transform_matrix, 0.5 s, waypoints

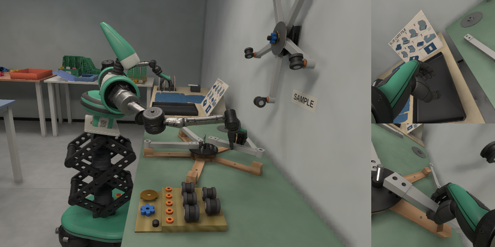R 580 -516 111, 13 12 -98, 74 65 18, 25, tips 15 25 124, 21 66 125, 4 66 125, -13 65 122, -27 63 109. L 482 399 207, 0 0 -100, -100 9 0, 44, tips 15 -17 125, 21 -77 126, 4 -76 125, -13 -77 122, -28 -79 109. Base. Camera -56 -1528 590, 33 89 -31, 94 -33 6
right matrix: -0.663 0.737 0.135 0.580 0.749 0.652 0.116 -0.516 -0.002 0.178 -0.984 0.111; gripper: 0.025; thumb: 0.015 0.025 0.124; index: 0.021 0.066 0.125; middle: 0.004 0.066 0.125; ring: -0.013 0.065 0.122; little: -0.027 0.063 0.109
left matrix: -0.089 -0.996 0.000 0.482 -0.996 0.089 0.004 0.399 -0.004 0.000 -1.000 0.207; gripper: 0.044; thumb: 0.015 -0.017 0.125; index: 0.021 -0.077 0.126; middle: 0.004 -0.076 0.125; ring: -0.013 -0.077 0.122; little: -0.028 -0.079 0.109
base: 0.000 0.000 0.000

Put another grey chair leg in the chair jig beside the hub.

right matrix: -0.656 0.743 0.131 0.580 0.754 0.648 0.107 -0.516 -0.006 0.169 -0.986 0.103; gripper: 0.011; thumb: 0.014 0.046 0.118; index: 0.021 0.055 0.122; middle: 0.004 0.060 0.123; ring: -0.012 0.061 0.121
left matrix: -0.089 -0.996 0.000 0.482 -0.996 0.089 0.003 0.399 -0.003 0.000 -1.000 0.207; gripper: 0.045
